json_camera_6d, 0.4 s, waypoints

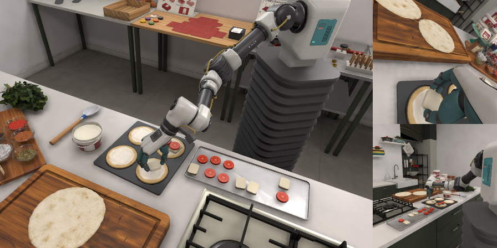R -111 140 896, -6 77 64, -90 24 -37, 40, tips 15 19 125, 24 74 126, 6 74 125, -10 41 60, -22 40 55. Base. Camera 758, 6 -76 -64
{"arm": {"position": [-0.111, 0.140, 0.896], "rotation": [0.437, 0.598, -0.672, -0.897, 0.239, -0.371], "gripper": 0.040, "thumb": [0.015, 0.019, 0.125], "index": [0.024, 0.074, 0.126], "middle": [0.006, 0.074, 0.125], "ring": [-0.010, 0.041, 0.060], "little": [-0.022, 0.040, 0.055]}, "base": [0.000, 0.000, 0.000]}

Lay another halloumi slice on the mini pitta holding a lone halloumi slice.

{"arm": {"position": [-0.113, 0.169, 0.920], "rotation": [0.437, 0.599, -0.671, -0.897, 0.236, -0.374], "gripper": 0.025, "thumb": [0.015, 0.023, 0.124], "index": [0.023, 0.072, 0.126], "middle": [0.006, 0.073, 0.125], "ring": [-0.010, 0.041, 0.060], "little": [-0.022, 0.041, 0.054]}, "base": [0.000, 0.000, 0.000]}
